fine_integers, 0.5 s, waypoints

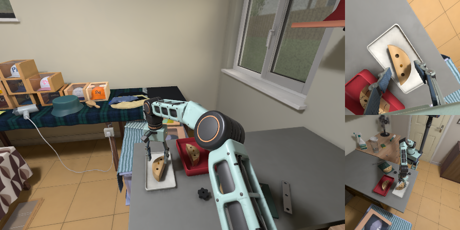R 624 248 1046, 0 -1 -100, 16 99 -1, 71. Base. Camera 11 140 1602, 89 5 -46, 6 -100 0
62421,24814,104622,2566,31296,-171,7137,0,0,0

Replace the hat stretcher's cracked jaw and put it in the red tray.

62221,24803,100222,2692,31288,-106,7140,4,-30,2
